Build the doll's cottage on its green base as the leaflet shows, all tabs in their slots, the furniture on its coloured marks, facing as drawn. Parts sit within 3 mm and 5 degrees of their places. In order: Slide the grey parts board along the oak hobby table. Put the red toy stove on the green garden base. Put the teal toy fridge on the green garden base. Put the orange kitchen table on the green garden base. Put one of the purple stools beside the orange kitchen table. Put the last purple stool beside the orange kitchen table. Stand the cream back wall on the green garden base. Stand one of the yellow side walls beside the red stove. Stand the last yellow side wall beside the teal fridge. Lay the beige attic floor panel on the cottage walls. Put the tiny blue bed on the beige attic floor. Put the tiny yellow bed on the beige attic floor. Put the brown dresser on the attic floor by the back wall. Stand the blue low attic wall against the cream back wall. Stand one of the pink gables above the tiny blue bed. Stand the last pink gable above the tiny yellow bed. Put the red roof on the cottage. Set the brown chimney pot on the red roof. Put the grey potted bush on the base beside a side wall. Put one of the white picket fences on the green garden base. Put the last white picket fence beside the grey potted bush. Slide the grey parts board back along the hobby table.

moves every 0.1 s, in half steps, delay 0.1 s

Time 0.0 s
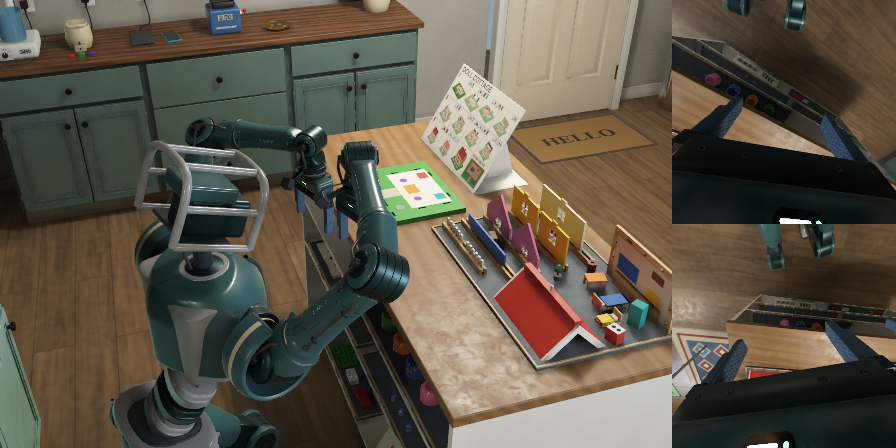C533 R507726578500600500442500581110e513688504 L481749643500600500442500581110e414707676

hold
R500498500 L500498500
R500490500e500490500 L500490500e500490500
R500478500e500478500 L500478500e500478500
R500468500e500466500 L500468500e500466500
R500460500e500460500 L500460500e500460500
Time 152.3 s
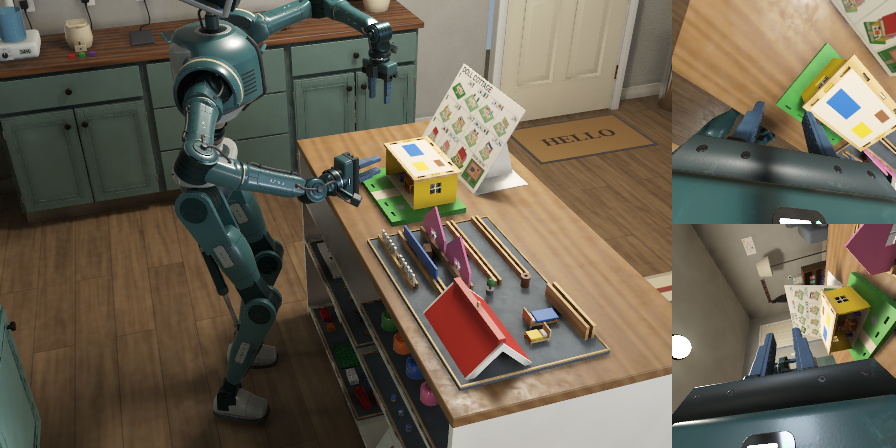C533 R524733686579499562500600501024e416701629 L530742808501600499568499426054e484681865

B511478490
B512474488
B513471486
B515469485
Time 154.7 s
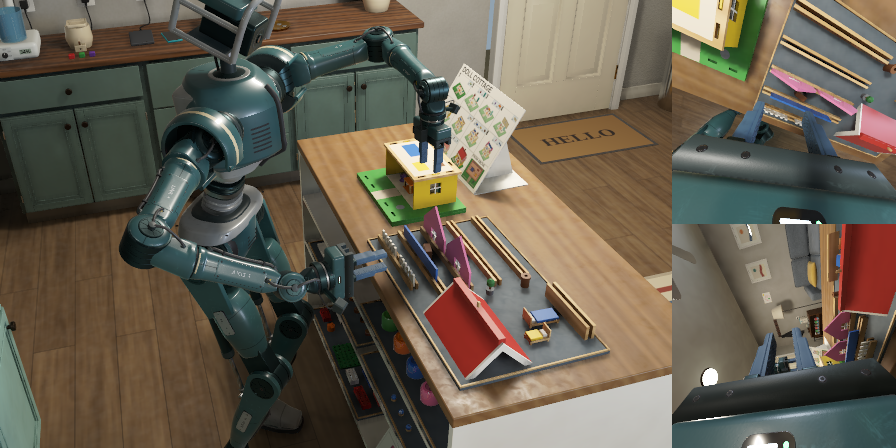C533 R521733579591499540500600501024e403701551 L558742696500600500548499412054e527680764

B502497498
B506494497
B511489493
B516484490
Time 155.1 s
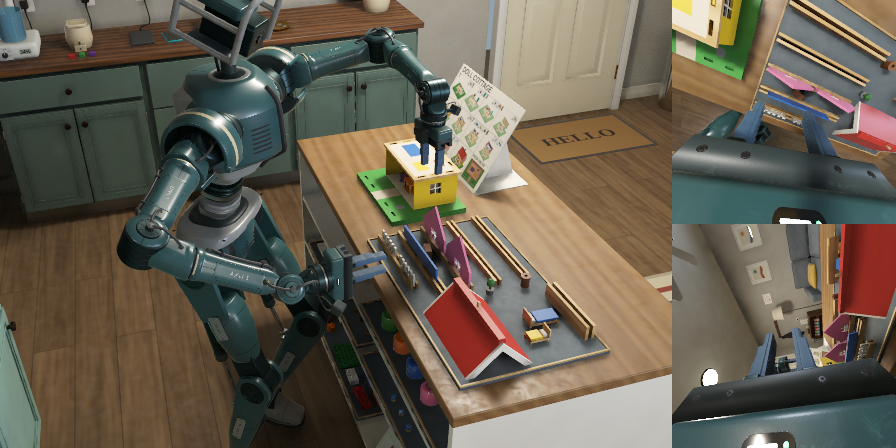C533 R521733576592499540501600501024e403701548 L559741693501600499547499412054e529681759

B520479487
B525474485
B528470483
B531468481
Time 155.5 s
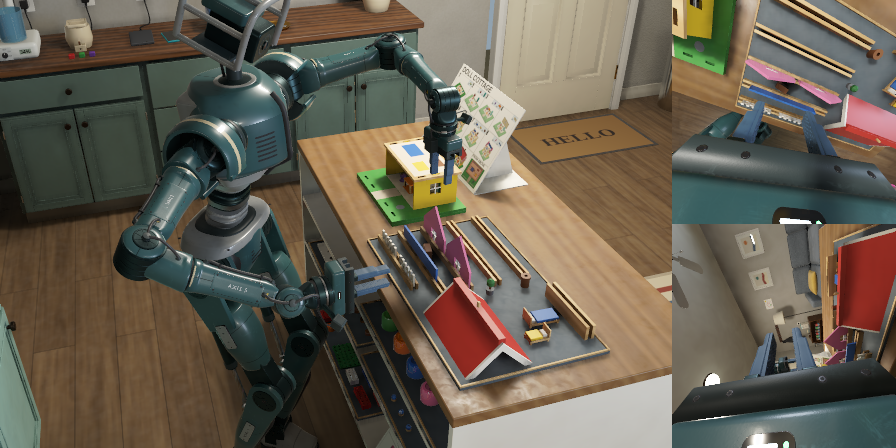C533 R523733558594499535501600501024e403701536 L566742672500600499543499410054e538681742

B533465479
B535463478
B536461477
B537461477
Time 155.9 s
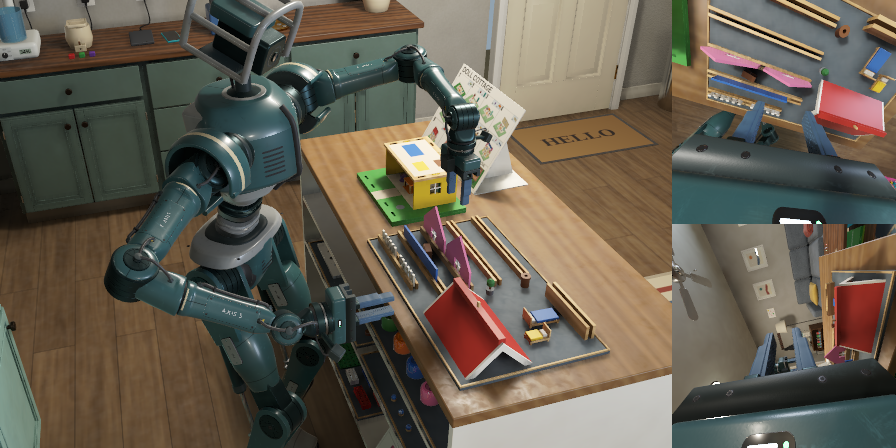C533 R523733532596499529501600501024e402701519 L573742644500600499537499407054e550681715

B537461477
B536462477
B535463478
B534464479
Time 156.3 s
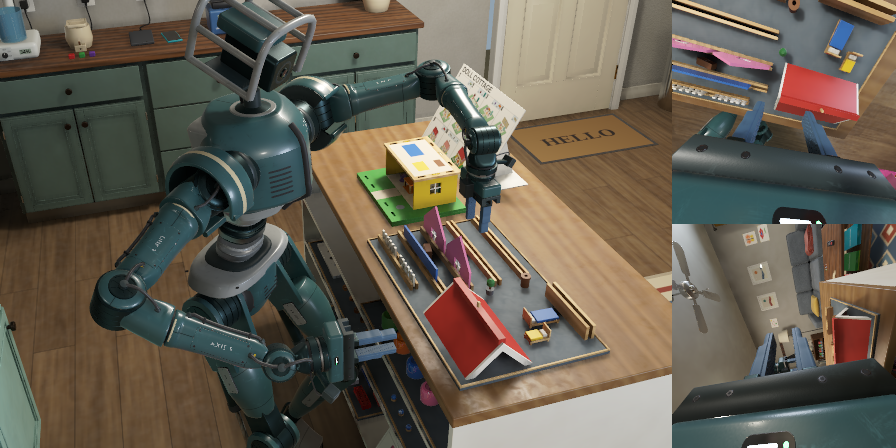C533 R522733509597499524501600501024e400701500 L579742617500600499531499405054e561680686

B532467480
B528471482
B525474485
B521478487
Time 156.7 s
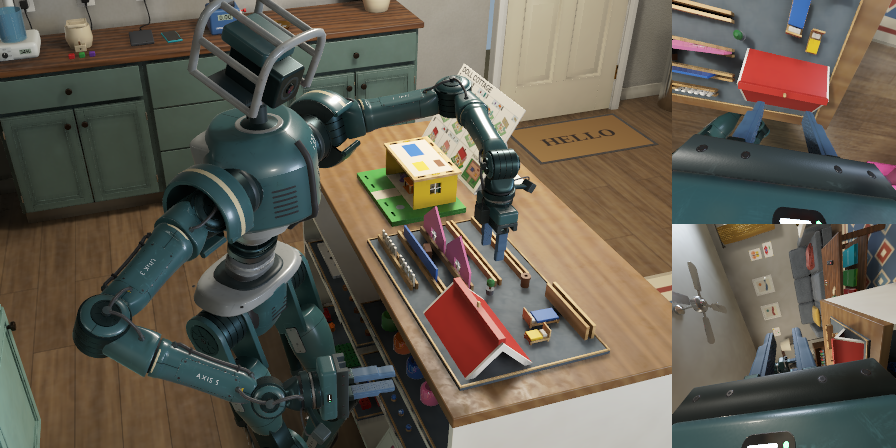C533 R520733486598499518501600501024e398701485 L582742591500600499526499403054e568680663

B517482489
B512488492
B507493496
B503497498
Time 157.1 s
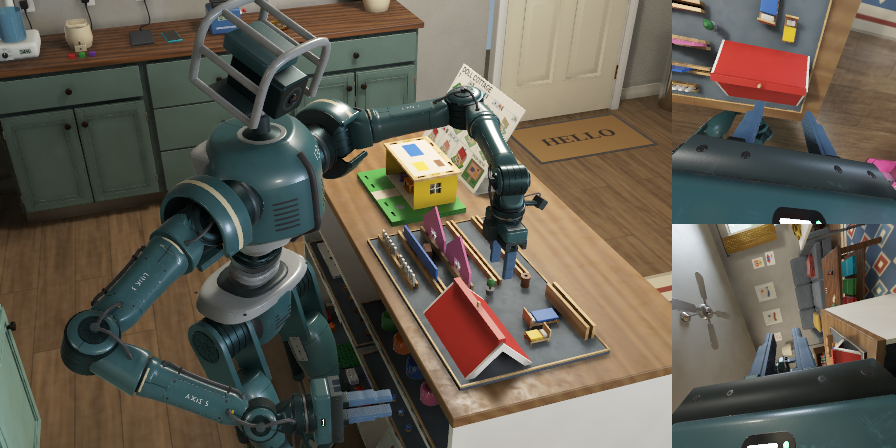C533 R518733475599499515501600501024e396701479 L584742578500600499523499403054e571680652

hold
hold
hold
hold
L508508507
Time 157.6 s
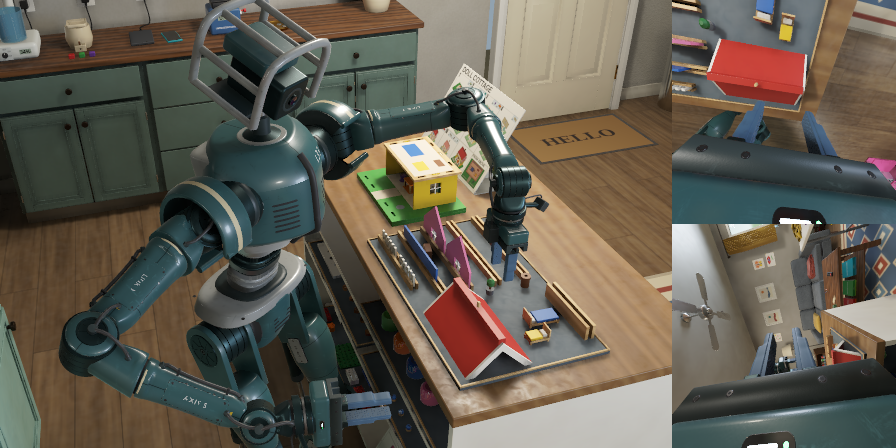C533 R518733475599499515501600501024e396701479 L584742578500600499523499403054e571680652

L520516515501500502500
L536530530500500504500
L550544543498500505500
L562554553497500508500
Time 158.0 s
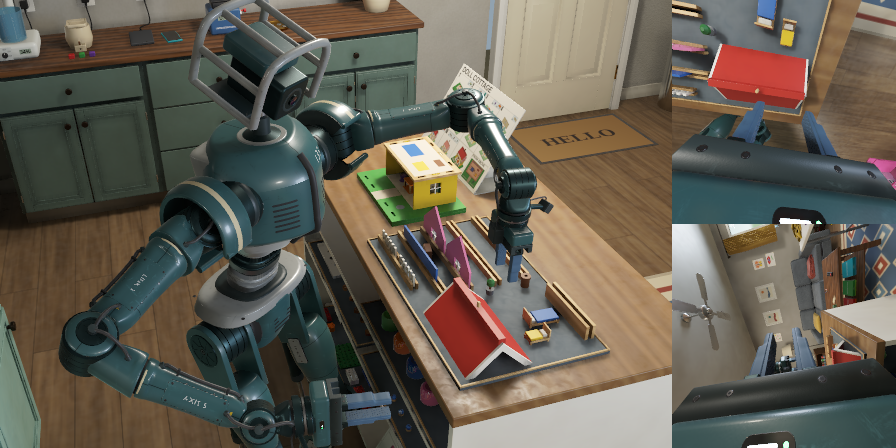C533 R518733474599499515501600501024e396701479 L589746582498600499523500403054e571684655

L565556556497498508500
L567558555498498510500
L565562556498500510500
L563566553498500510500
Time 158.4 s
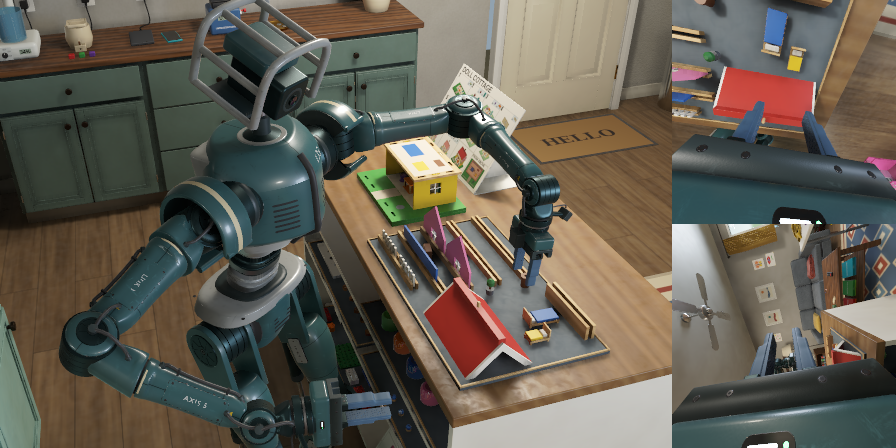C533 R518733475599499515501600501024e396701479 L603758594491600497524499403054e571691659

L557572549497500508500
L549580541499500507500
L542584534498500505500
L528580523499500503500
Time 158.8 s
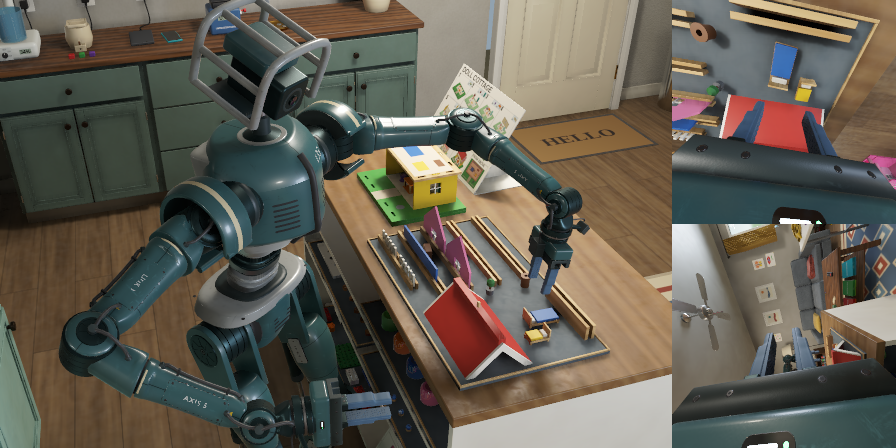C533 R518733475599499515501600501024e396701479 L614774603484599496523500403054e571700655

L515570513501500502500
L506552504
L503532501
L500514500
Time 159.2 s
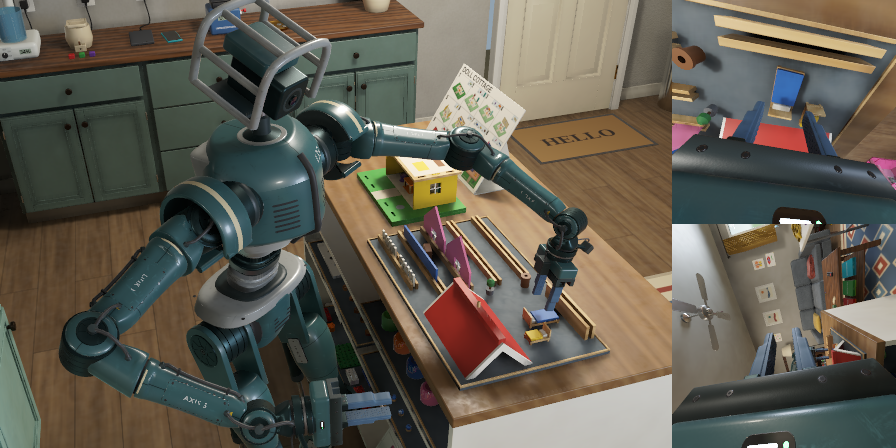C533 R518733474599499515501600501024e396701479 L617787606483598496523500403054e571707650

L500506500
hold
hold
hold
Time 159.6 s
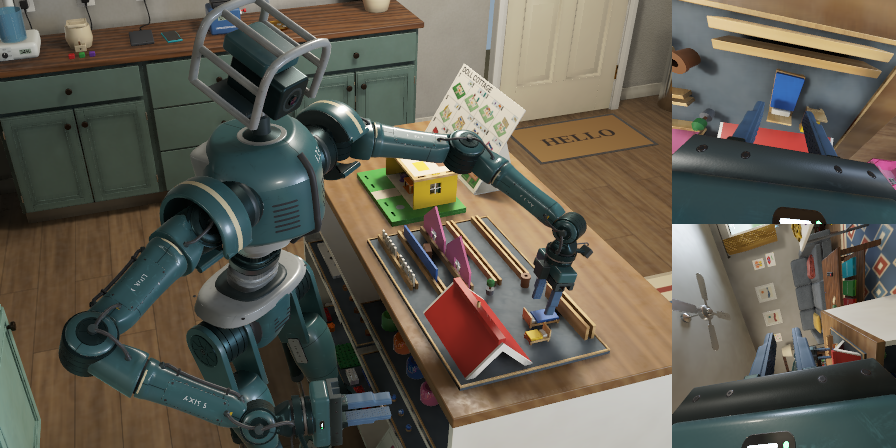C533 R518733474599499515501600501024e396701479 L617789606483598496524500403054e570707650

L498510501
L498524501
L498540501499500498500
L498546501
L499540503
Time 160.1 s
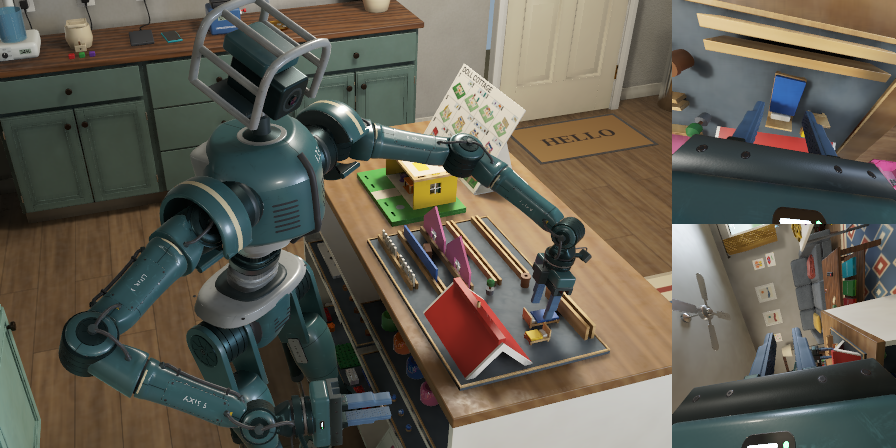C533 R518733474599499515501600501024e396701479 L617795606484599495523499403054e570711648

L500528500
L500514500
hold
hold
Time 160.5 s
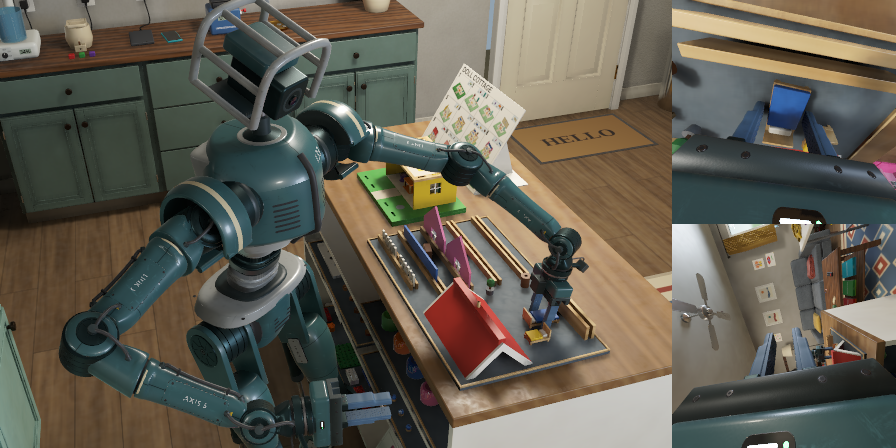C533 R518733474599499515501600501024e396701479 L617800606484599495524499403054e569713646

L502500499500500500460
L502500499500500500460
L500500500500500500460
L498500501500500500490
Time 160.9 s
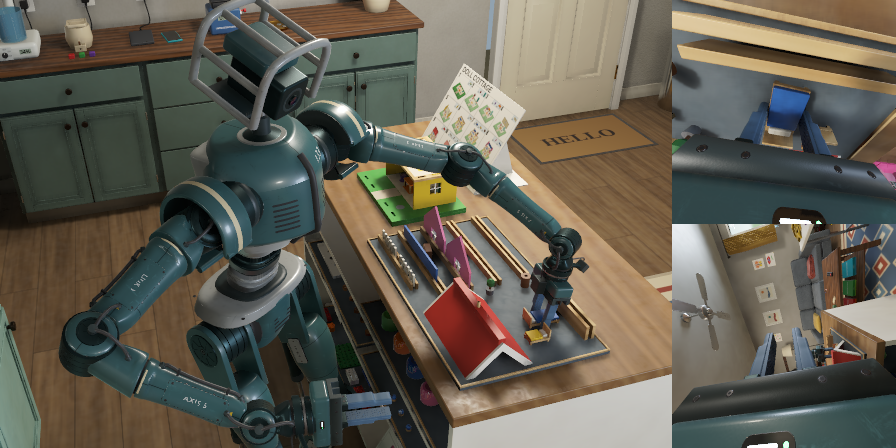C533 R518733474599499515501600501024e396701479 L617800606484599495524499403041e569713646

L500500500500500500490
L500500500500500500490
hold
hold
hold
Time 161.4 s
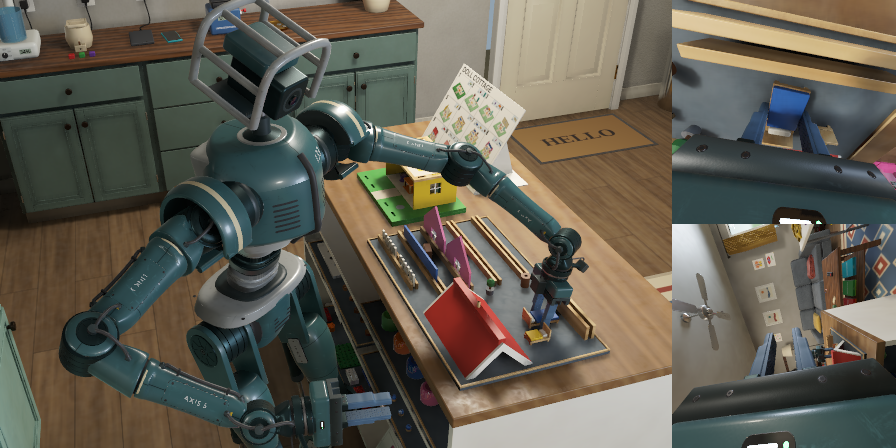C533 R518733475599499515501600501024e396701479 L617800606484599495524499403040e569713646

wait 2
L500484500
L499466503
L495444518500502500500
L487430534500508500500e503448565
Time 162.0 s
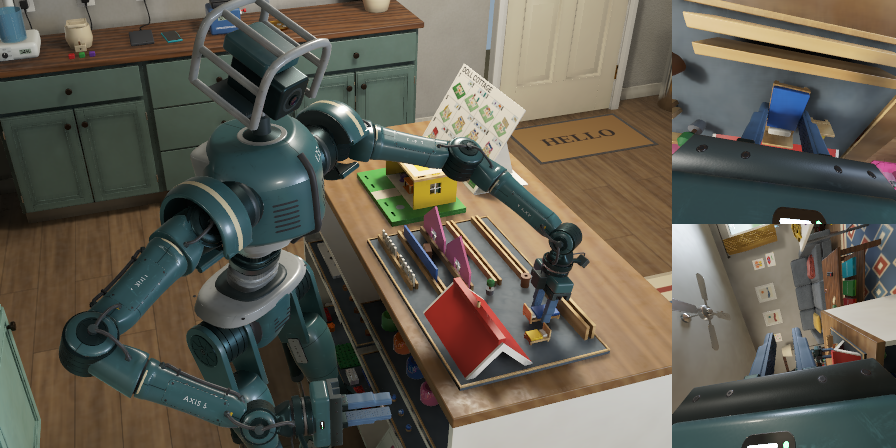C533 R518733474599499515501600501024e396701479 L616791609484599496522499403040e570709651

L479430560500512500500e493446587
L470440579500516500500e481454599
L464454595500520500500e473466600
L463466598500522500500e464472595
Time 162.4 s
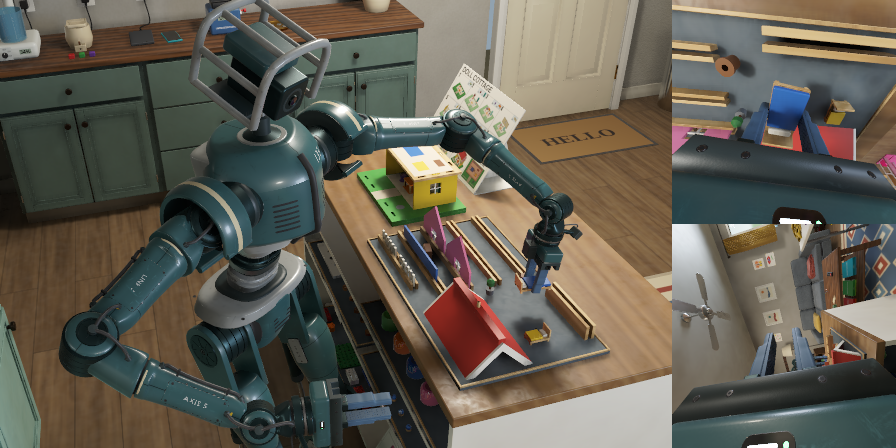C533 R518733475599499515501600501024e396701479 L611780623485599497512499401040e567699671

L462476601500522500500
L461482603500524500500
L462484605499524498500
L462486605499526498500
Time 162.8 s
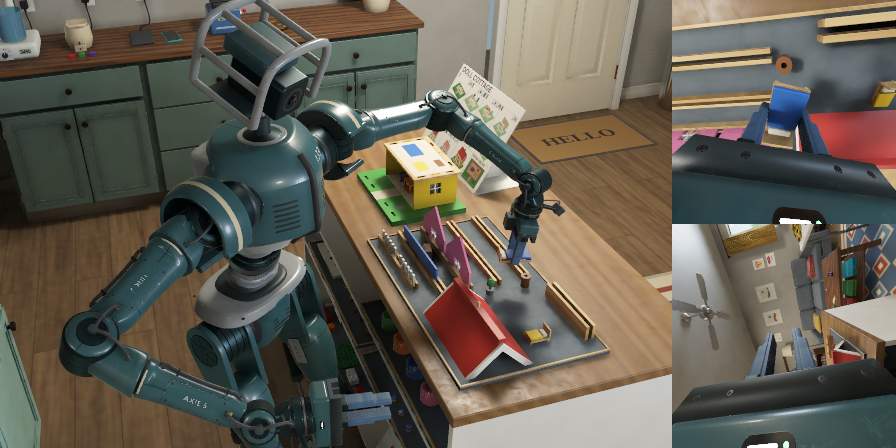C533 R518733475599499515501600501024e396701479 L602776647487599499492498400040e556695690

L461486603500526500500
L463486602502528499500
L463486602502528499500
L461486603500528500500
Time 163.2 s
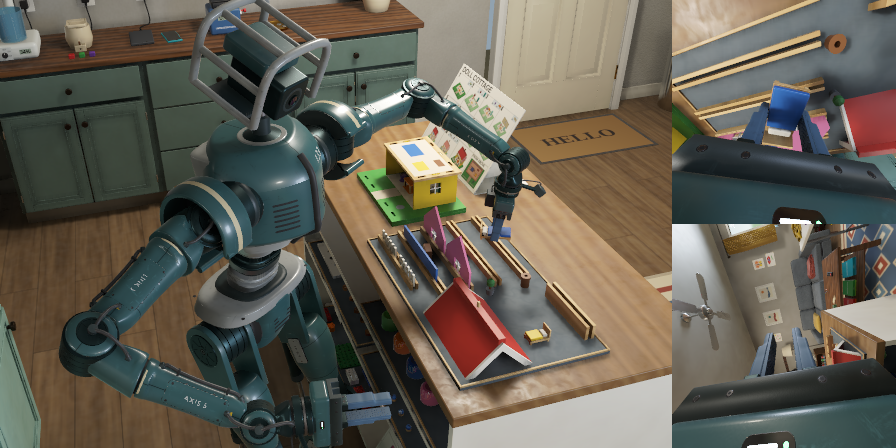C533 R518733475599499515501600501024e396701479 L594773669488599503472499404040e543694704

L462486605500528500500
L462488605502530499500
Re500498500 L461488603502530499500e427500538
L463486602500530500500
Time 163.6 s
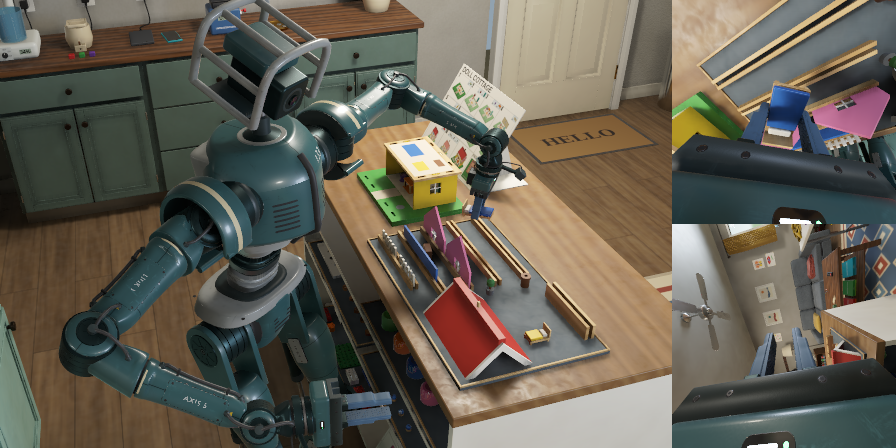C533 R518733475599499515501600501024e396701479 L587770689489599506455500411040e527692713

L463486602500530500500
L462486605503530501500
L462486605502530499500
L462486605503530501500e445498514
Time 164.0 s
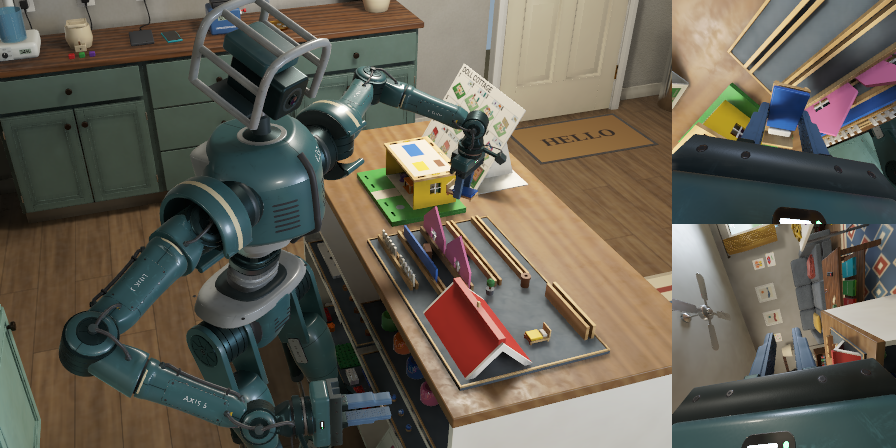C533 R518733474599499515501600501024e396701479 L579767711491599508436500423040e513691718

L464486604503528501500e448502511
L464486604503528501500
L462486605503528501500
L462486605503528501500
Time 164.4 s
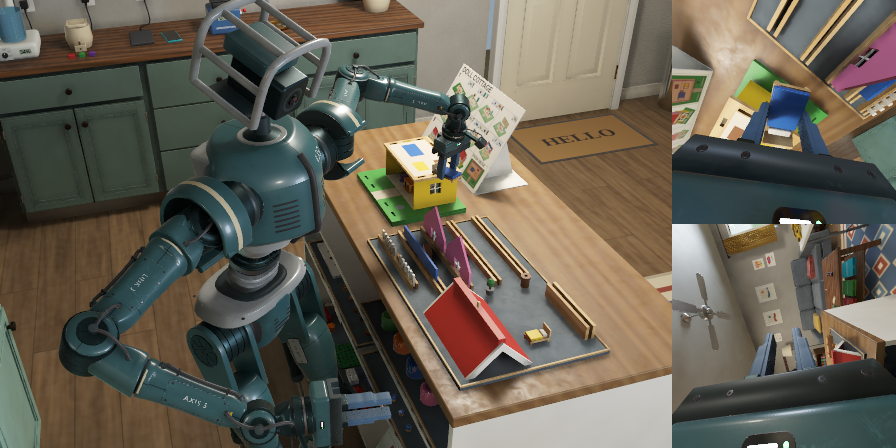C533 R518733475599499515501600501024e396701479 L571764733492599511422501438040e504690720

L463486602501526502500e468500501
L464486604503526501500e477506502
L464488604503524501500
L462490605503522501500
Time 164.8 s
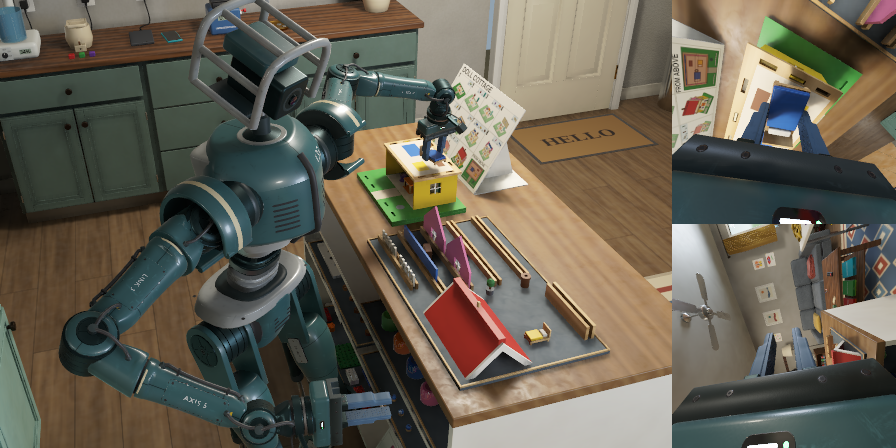C533 R518733475599499515501600501024e396701479 L563762755494599513412501453040e499691720

L461494603503522501500
L462498601503520503500
L470508588503516503500
L477520570503514501500e527530497
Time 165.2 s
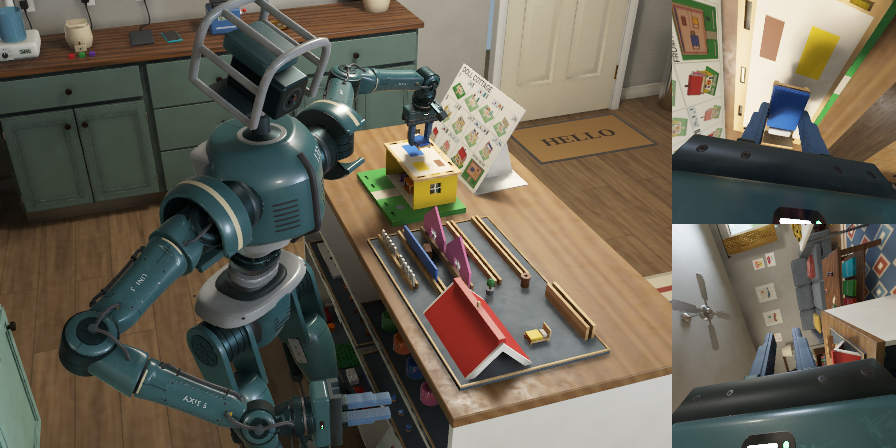C533 R518733475599499515501600501024e396701479 L556761776495599515406500466040e502692720

L488526541e521530497
L496526515e509518496
L501516502
L500508500
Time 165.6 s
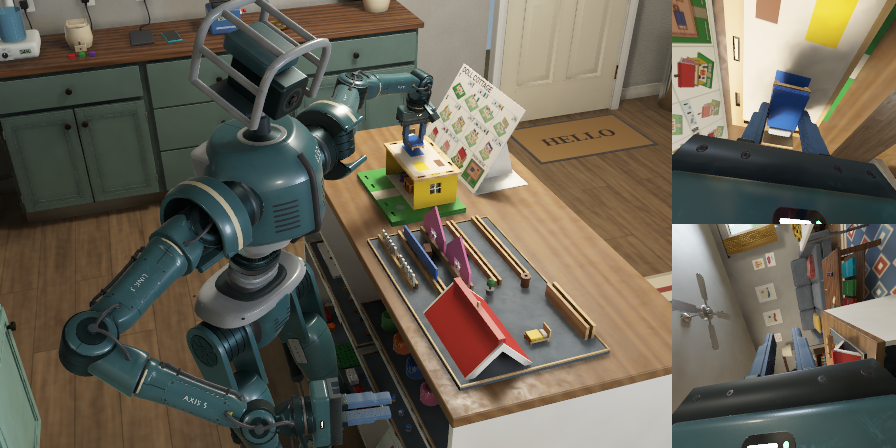C533 R518733474599499515501600501024e396701479 L554766781495599516405500469040e505697720

hold
hold
hold
L498506496500502500500
L498512495
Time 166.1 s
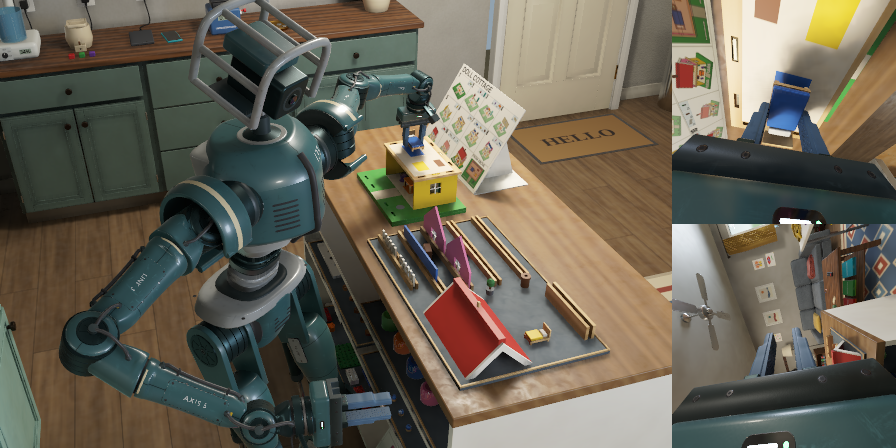C533 R518733475599499515501600501024e396701479 L554767781495599516405500469040e505697720

L497516497
L499516498
L500516500
L502512499
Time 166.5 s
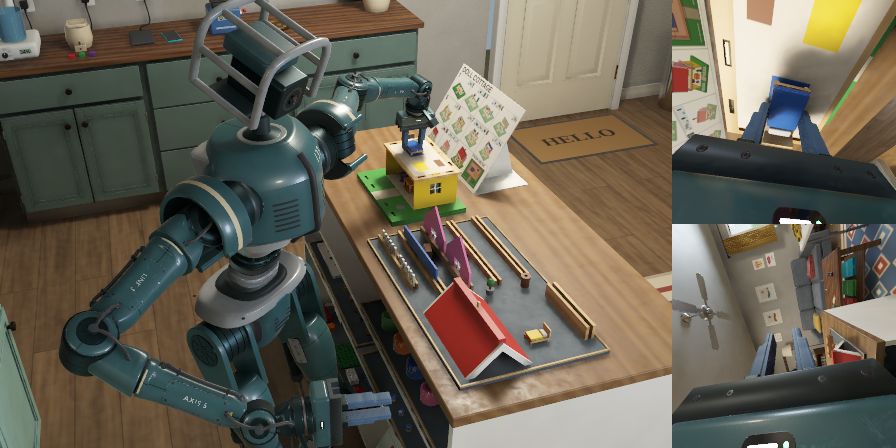C533 R518733474599499515501600501024e396701479 L554771780495599516405500470040e505698719

L500508500
hold
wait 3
L500506500500500500511
hold
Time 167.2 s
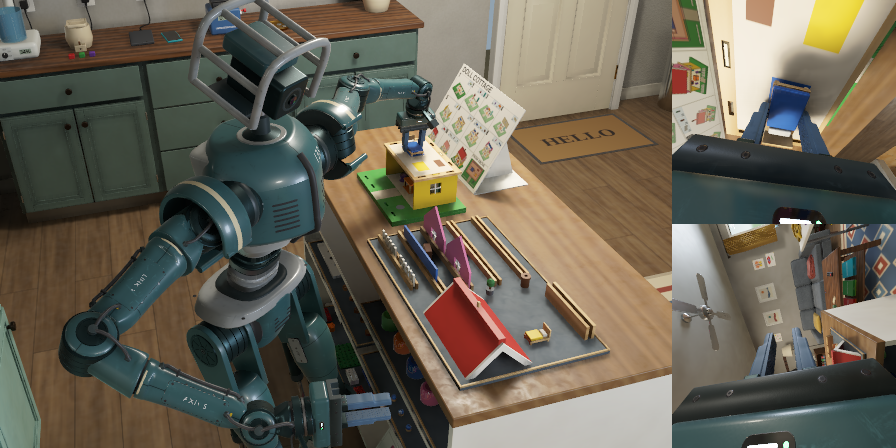C533 R518733474599499515501600501024e396701479 L553771780495599516405500470044e506699719

L501506502
hold
hold
hold
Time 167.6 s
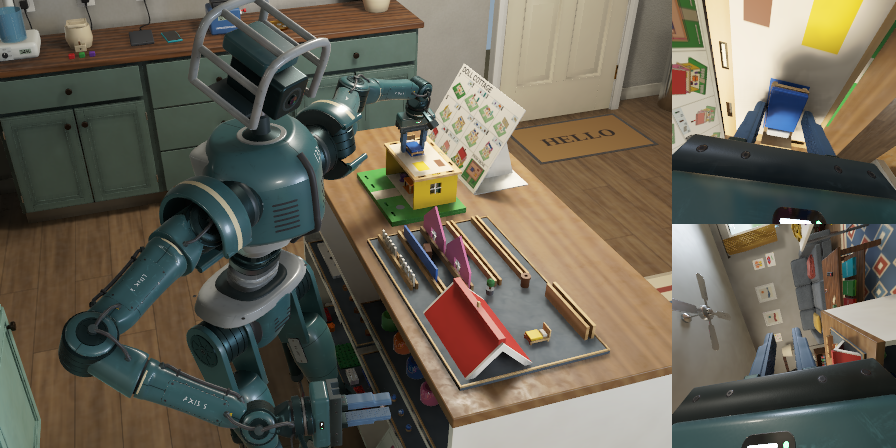C533 R518733474599499515501600501024e396701479 L553771780495599516405500470051e506699719

L501488502
L501470502
L499440498
L500420491
L509416467500496500500
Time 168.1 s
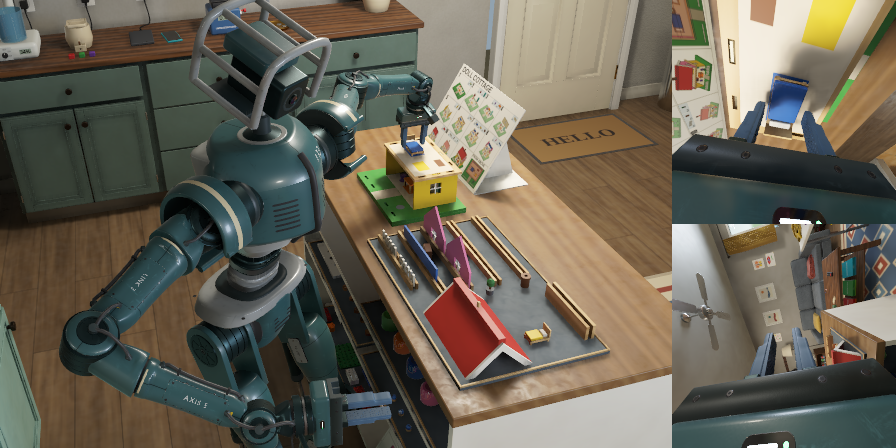C533 R518733475599499515501600501024e396701479 L553762780495599516405500470051e503693720

L520426438499490498500e464464503
L527450415499484498500
L530474401498482496500
L533494393498480496500
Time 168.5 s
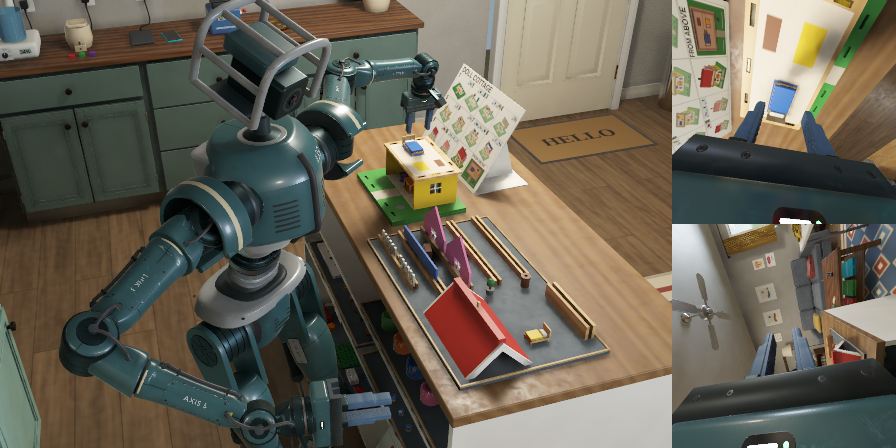C533 R518733474599499515501600501024e396701479 L558749767495599516407502462051e495686720

L534506392497480497500
L534514392497478497500e500504500
L534518392498478495500
L533520393498476495500
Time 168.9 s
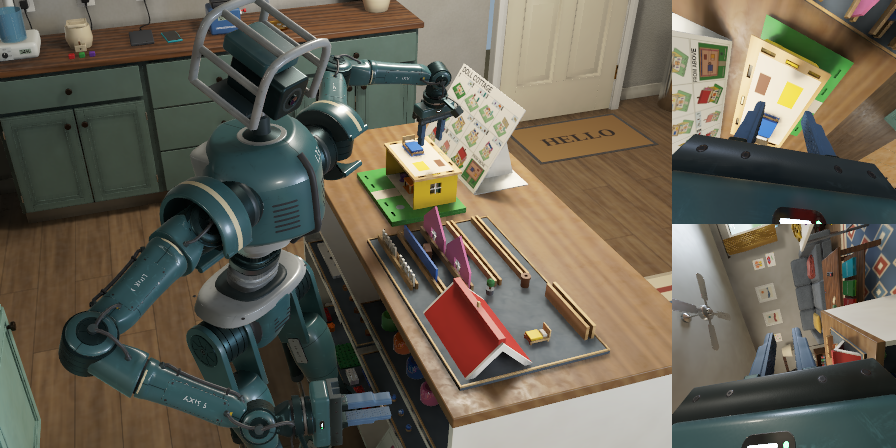C533 R518733474599499515501600501024e396701479 L565750744496599514414504449051e495685720

L533520393497476497500
L533518393497474497500e530506499
L534518395496474495500e537514499
L534518395498474495500e540510497
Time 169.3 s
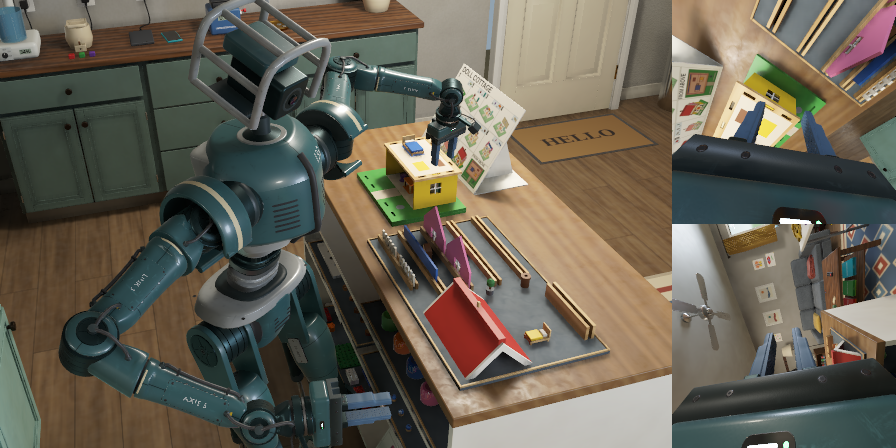C533 R518733475599499515501600501024e396701479 L572755719497599512426505432051e501686720

L534518395498472496500e550510495
L533518393497472497500
L533518393497472497500
L532520396498472496500
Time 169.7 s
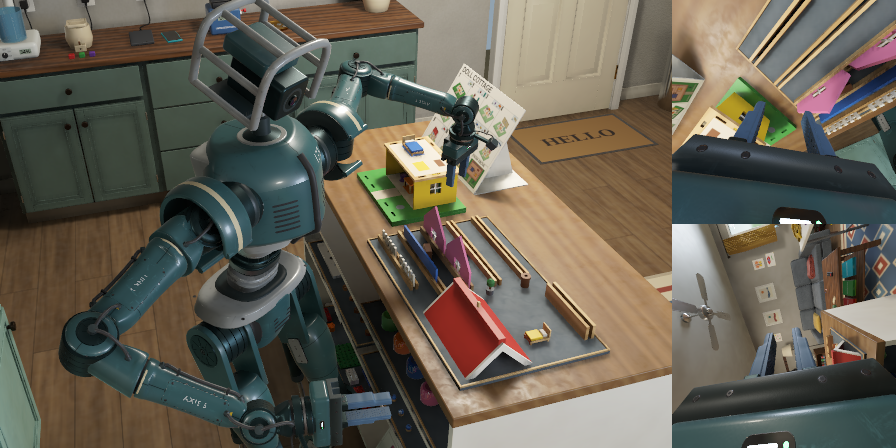C533 R518733475599499515501600501024e396701479 L579758699497599510439506421051e513688718

L532520396498472496500
L532518396496470495500
L532518396496470495500
L534518395497472497500
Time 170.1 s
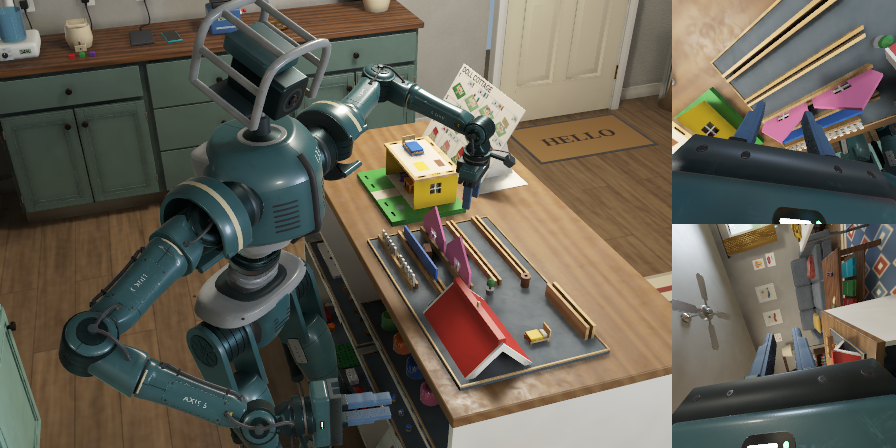C533 R518733474599499515501600501024e396701479 L585762677498600507458506410051e528690713

L534518395498472496500
L534518395498472496500
L534518395497472497500
L534518395497472497500
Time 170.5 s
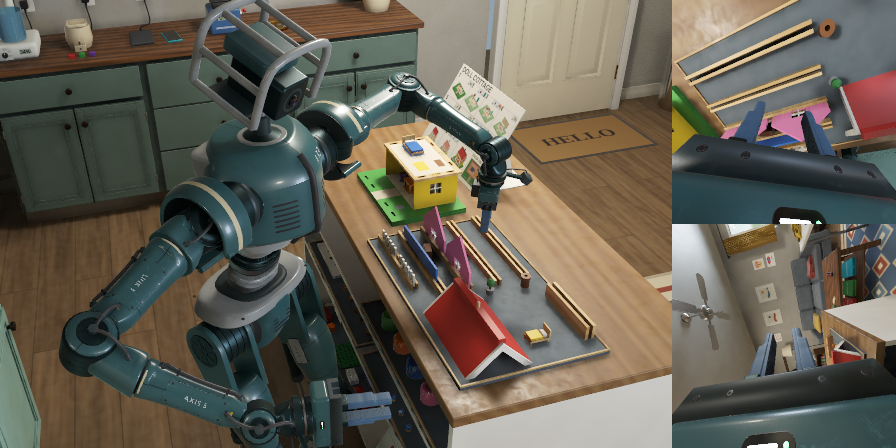C533 R518733475599499515501600501024e396701479 L593766652499600505480505402051e544694702

L532518396497474497500e571512433
L532518396497474497500
L534516395497476497500
L532518396497476499500
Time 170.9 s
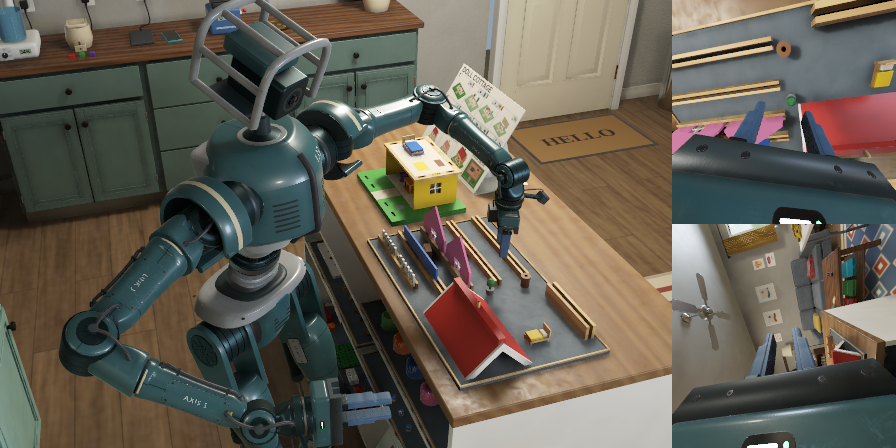C533 R518733474599499515501600501024e396701479 L600770630499600503498503400051e558697687

L534520395497476499500
L533522397498478496500
L533526397498480496500
L532532400497482497500
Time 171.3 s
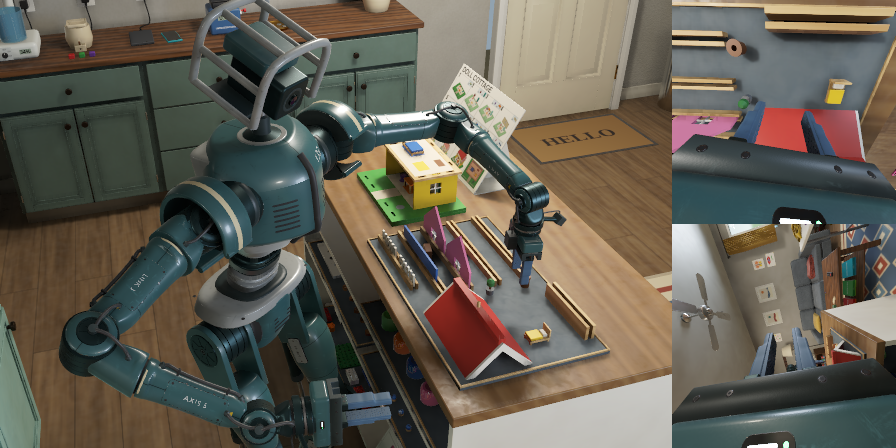C533 R518733475599499515501600501024e396701479 L607775608500600502515502401051e568701668

L530540405497482499500
L524548423497484499500
L517552446499488498500e503522435
L510546474
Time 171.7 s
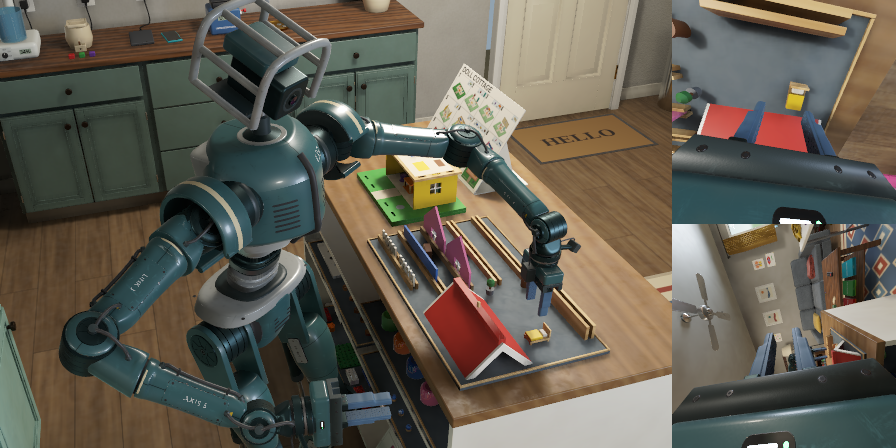C533 R518733474599499515501600501024e396701479 L611783592500600500526500403051e570707649

L505534491499498498500
L502518499
L500506500
hold
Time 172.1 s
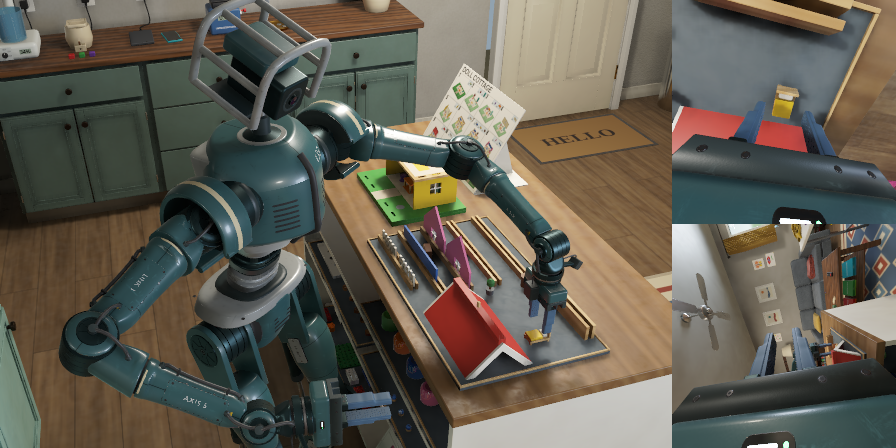C533 R518733475599499515501600501024e396701479 L612789590500600500527500404051e570709647

L501502502
hold
L500500500
hold
